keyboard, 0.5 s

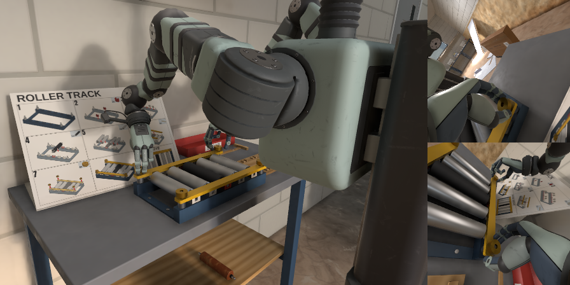R 24 302 939, 1 100 -1, -98 0 -22, 36, tips 13 15 104, 20 64 105, 5 64 105, -9 34 55. L -191 300 728, 1 100 -1, -42 1 91, 18, tips 13 -23 104, 21 -54 105, 6 -54 104, -8 -34 52. Base. Camera 375, 1 29 96, 100 -2 0

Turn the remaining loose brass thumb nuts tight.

L> e11 x15 thumb -1 12 9 index 1 -8 3 middle 0 -6 4 ring 0 0 -3
